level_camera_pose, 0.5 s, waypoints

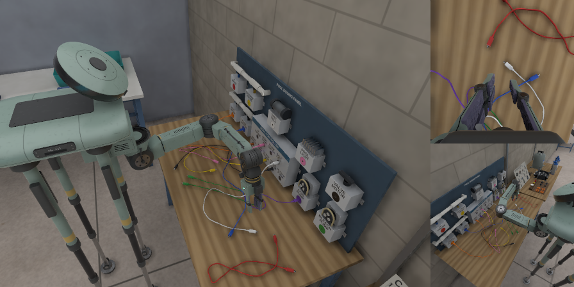R 163 944 732, 11 98 -16, -86 1 -51, 30. Base. Camera 1072, 0 63 77, 100 0 0
R541736433511598484414501449030 B500500500

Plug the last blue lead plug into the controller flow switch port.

R522742422495598483404500527030
